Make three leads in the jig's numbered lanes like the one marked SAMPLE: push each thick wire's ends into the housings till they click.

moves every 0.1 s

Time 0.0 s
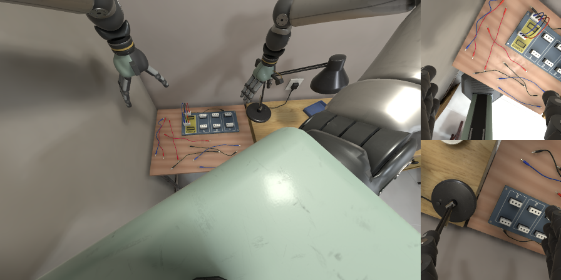C562 R556622383500600501416500446126t500425645i523574647m500574647r477574647e600518331 L441594350500600499585500553126t500576645i523426647m500426647r477426647e432494272 E468562

R500499498 L500499498
Li500498499r500498499
Li500490495r500490495
Li500486493r500486493
Li500480489r500480489
Li500485491r500485491
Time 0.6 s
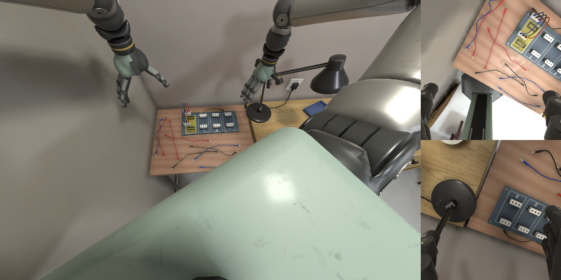C562 R556622383500600500416500446126t500425645i523574647m500574647r477574647e600518331 L441594350500600499585500553126t500576645i523412640m500426647r477412640e432494272 E468562

Li500487491r500487491
Li500491493r500491493
hold
hold
R499500492 Lt500496500m500504500
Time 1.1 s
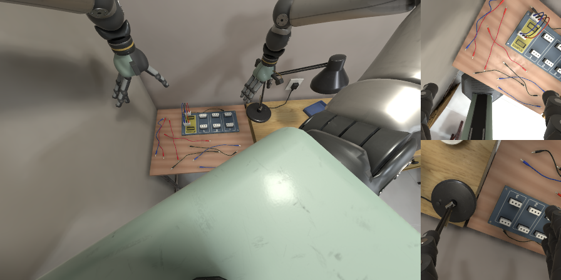C562 R555622382500600500416500446126t500425645i523574647m500574647r477574647e600519330 L441594350500600499585500553126t500575645i523398630m500426647r477398630e432494272 E468562

R497503483 Lt500493500m500508500
R495506471 Lt500490500m500510500
R494509460 Lt500489500m500510500
R493511453 Lt500491500m500510500
R492512450 Lt500492500m500510500
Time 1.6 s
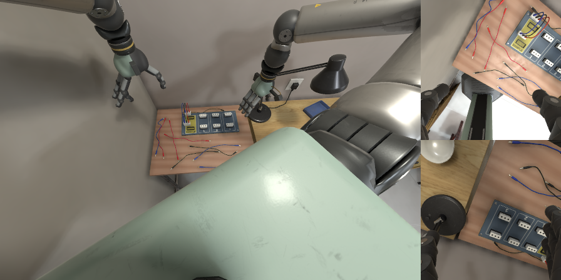C562 R552628364500600501416500446126t500425645i523574647m500574647r477574647e607525326 L441594350500600499585500553103t500562646i523398630m500442647r477398630e432494272 E468562

R492511453 Lt500494500m500511500
R493509461e504499496 Lt500494499m500511500
R495507470e498490499 Lt500494499m500511498
R497504479e498493500 Lt500493499m500511493
R498502488 Lt500492500m500511489
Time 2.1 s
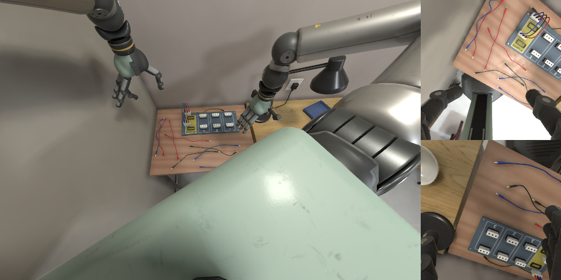C562 R549632347500600501416500446126t500425645i523574647m500574647r477574647e610526324 L441594350500600499585500553076t500553645i523398630m500460643r477398630e432494272 E468562

Lt500491499m500511486
Lt500491496m500510490
Lt500491493m500510495
Lt500491490m500510498
Lt500490487m500511499
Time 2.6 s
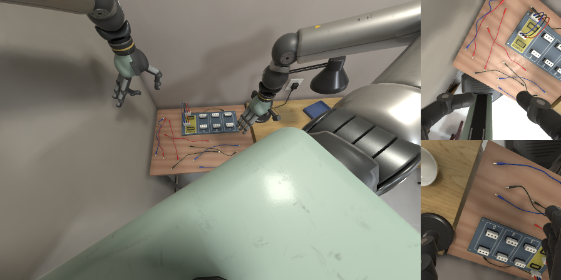C562 R549632347500600500416500446126t500425645i523574647m500574647r477574647e610526324 L441594350500600499585500553045t500539637i523398630m500476631r477398630e432494272 E468562

Lt500490490m500511500
R500498497 L499498496t500491494m500505500
Lt500493498m500504500
L499499497t500494500
Lt500494501
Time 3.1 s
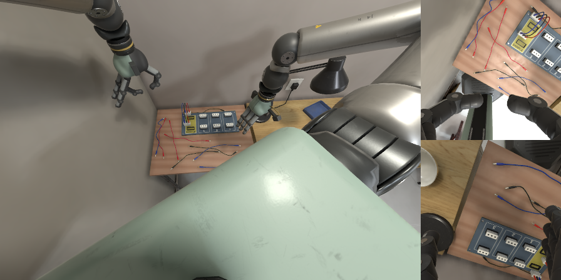C562 R549632347500600500416500446126t500425645i523574647m500574647r477574647e610526323 L441594350500600499585500553025t500527629i523398630m500484631r477398630e432493272 E468562

Lt500493500
hold
Lt500495500
Lt500496500
Lt500501500
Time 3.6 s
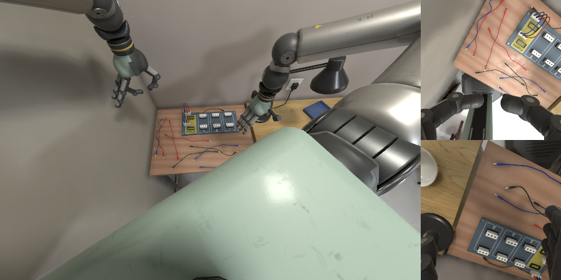C562 R549632347500600500416500446126t500425645i523574647m500574647r477574647e610526323 L441594350500600499585500553018t500520629i523398630m500484630r477398630e432493272 E468562

Lt500499499i500500499m500504499r500500499 B500499497
Lt500499500i500499499m500500501r500499499 B499498491
Lt500499500m500501500 B497497484
Lt500497500i500496496m500498500r500496496 B496495477
Li500497497m500499500r500497497 B495494471
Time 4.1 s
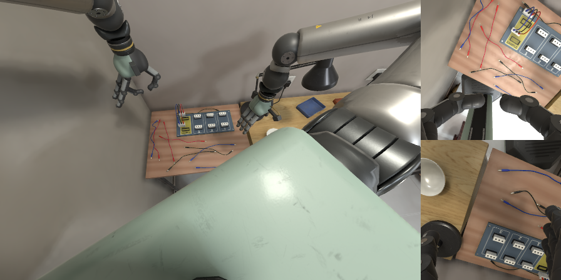C562 R550632347500600500416500447126t500425645i523574647m500574647r477574647e609526324 L441594350500600499585500553016t500519629i523399631m500485630r477399631e432493271 E468562

Li500497497r500497497 B494492464
Li500498498r500498498 B492491457
B492490452
B491490447
B490488441
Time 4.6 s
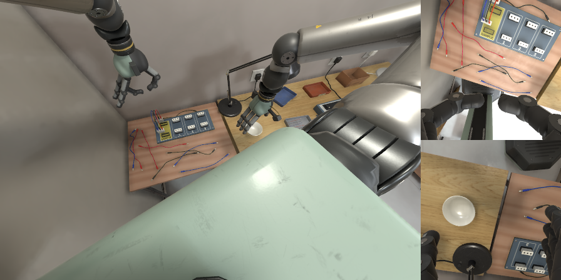C562 R549632347500600500416500446126t500425645i523574647m500574647r477574647e607526325 L441594350500600499585500553015t500517629i523400632m500485631r477400632e430493270 E468562

B489487436
B488486432
B487486428
R501498498 B487485425
B486484421
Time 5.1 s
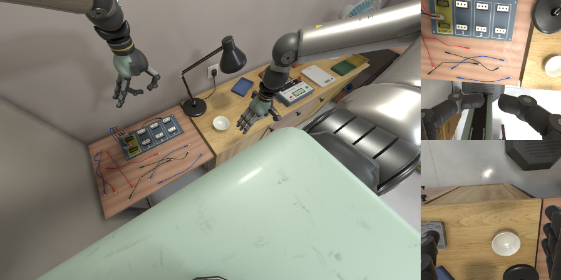C562 R549632347500600500416500446126t500425645i523574647m500574647r477574647e606526326 L441594350500600499585500553015t500517629i523400632m500485631r477400632e430493269 E468562

B486484420
B486484418
B485483416
B485483416
B485483415
